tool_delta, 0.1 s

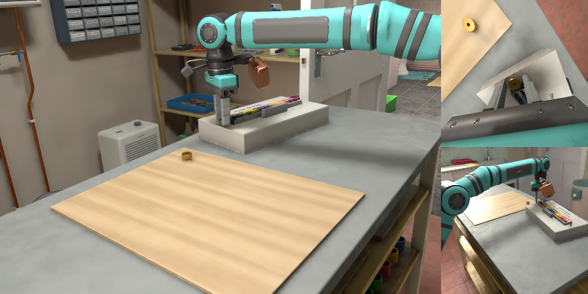R -11 301 1012, 0 100 0, -37 0 93, 35. Base. Camera 377, -2 35 94, 100 6 0

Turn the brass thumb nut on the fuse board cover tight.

R500500499500501500505 B500500500
